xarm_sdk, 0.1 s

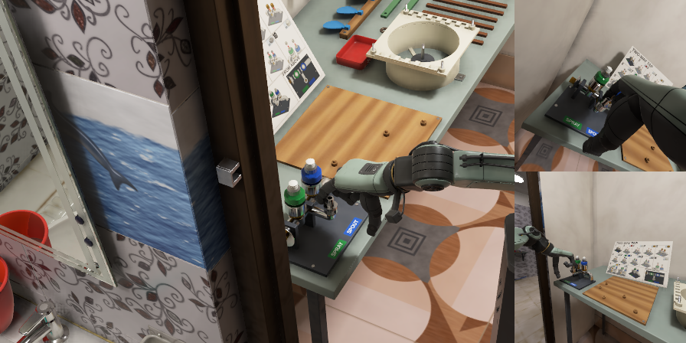R 107 409 82, 11 20 -97, 45 86 23, 68, tips 20 -1 149, 19 120 149, 8 53 89, -13 48 80. Camera -1084 283 1347, 71 18 -68, 15 -98 -10
arm.set_servo_cartesian([107.3, 409.1, 82.2, 166.8, 0.2, 152.4])
arm.set_gripper_position(504)
arm.move_thumb(19.5, -1.2, 148.5)
arm.move_index(19.3, 119.7, 148.8)
arm.move_middle(8.1, 52.7, 89.4)
arm.move_ring(-13.5, 48.1, 79.8)

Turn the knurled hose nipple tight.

arm.set_servo_cartesian([107.3, 407.9, 81.2, 166.9, 0.3, 152.1])
arm.set_gripper_position(475)
arm.move_thumb(19.5, 0.8, 148.6)
arm.move_index(19.3, 114.7, 149.8)
arm.move_middle(8.1, 52.8, 89.5)
arm.move_ring(-13.5, 48.1, 79.9)
